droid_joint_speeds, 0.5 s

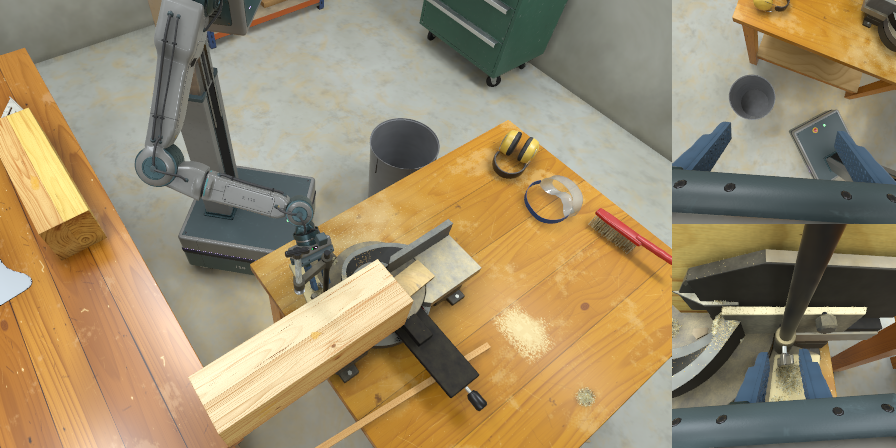R joints -15 36 92 -4 -58 -122, 426 -600 812, 37 -54 -75, -69 -70 17, 31. L joints 8 110 125 -63 62 0, 443 387 1322, 28 -29 -92, -52 -84 11, 110. Torso joints 893. Camera 526 -1190 1962, -6 56 -82, 99 17 4

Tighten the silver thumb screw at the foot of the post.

[0.21, -0.27, -0.16, -0.58, -0.39, -0.42, 0.72, 0.00, 0.00, 0.00, 0.00, 0.00, 0.00, 0.00, 0.000]
